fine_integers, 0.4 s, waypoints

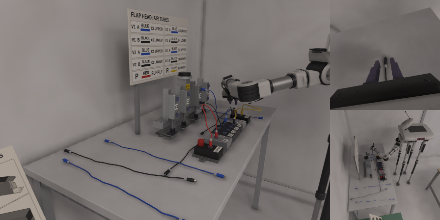R 695 -240 906, -1 -67 -74, -100 1 0, 29. Base. Camera 297 1303 1300, 50 -82 -28, -85 -52 1
69476,-23998,90590,17869,-17964,6858,2853,0,0,0

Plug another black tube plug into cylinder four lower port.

69696,-25190,88315,16184,-19122,6300,1566,13,1,-2
